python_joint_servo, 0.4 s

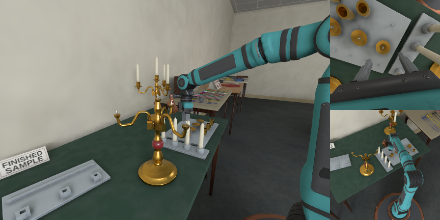R joints -3 1 111 0 69 -57, 644 28 108, -1 0 -100, -86 50 1, 74. Base. Camera 67 605 411, 77 -58 -28, -60 -80 1
arm.servo_j([-0.046, 0.018, 1.930, 0.005, 1.199, -0.998])
arm.gripper.move(0.074)
base.move(0.000, 0.000, 0.000)

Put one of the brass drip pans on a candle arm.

arm.servo_j([-0.024, 0.026, 1.973, 0.002, 1.146, -1.019])
